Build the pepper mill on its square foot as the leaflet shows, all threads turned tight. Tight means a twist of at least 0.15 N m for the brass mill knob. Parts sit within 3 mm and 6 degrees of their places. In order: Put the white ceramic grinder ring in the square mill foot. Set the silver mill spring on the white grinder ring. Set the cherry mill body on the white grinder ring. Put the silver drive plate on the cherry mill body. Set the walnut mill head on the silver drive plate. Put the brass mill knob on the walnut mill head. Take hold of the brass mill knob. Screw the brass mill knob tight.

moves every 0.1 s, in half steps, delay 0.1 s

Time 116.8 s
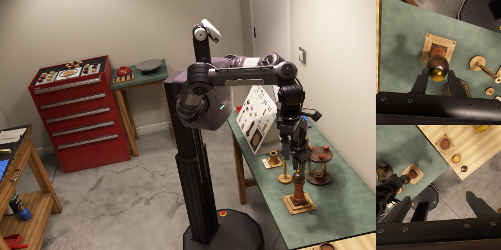C530 R559693516500600500451500413110e487621541 L577757559500600500460500592037e568658630

L498498504500394498500
L498500504500394498500
L498498504500394500500
L500498504500394500500
L500498504500394500500e500514498
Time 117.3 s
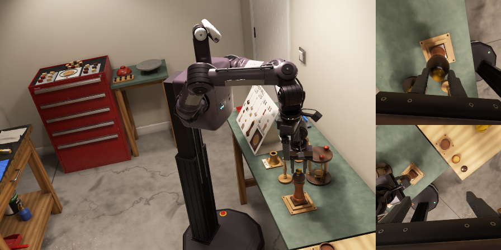C530 R559693515500600500451500413110e487621541 L577757559500600500401500514037e571666630

L497498506500394500500e493504493
L498498504500394498500e494500495
L498498504500394498500e494502495
L498498504500394500500e493504493
L498498504500394500500e493504493
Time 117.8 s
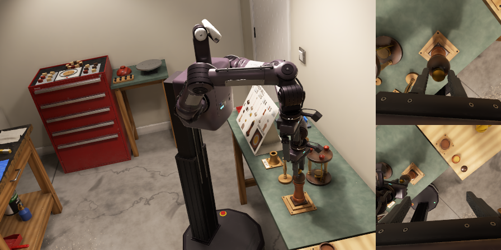C530 R559693515500600500451500413110e487622541 L577757559500600501436500423037e571667631

L498498504500394500500e493502493
L500498504500392500500e494500495
L500498504500392498500e498504498
L497498506500394498500e498506498
L497500506500394500500e493504493
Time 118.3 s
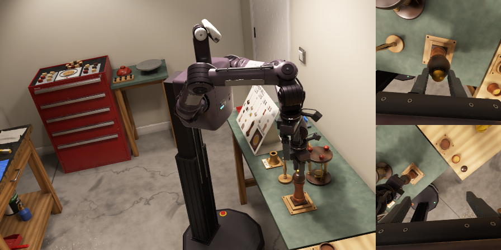C530 R559693515500600500451500413110e487621541 L577757559500600500533500405037e571667631

L500498504500394500500e493504493
L498498502500394500500e493504493
L498498504500394500500e493504493
L498498504500392500500e494500495
L499498506500392500500e493502493
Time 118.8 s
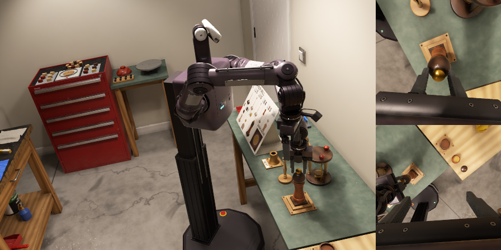C530 R559693515500600500451500413110e487622541 L577757559500600500598500478037e571667630

L499498506500394498500e496508496
L498498504500394498500e496508496
L498498504500396500500
L500498504500406500500
L499500506500424500478
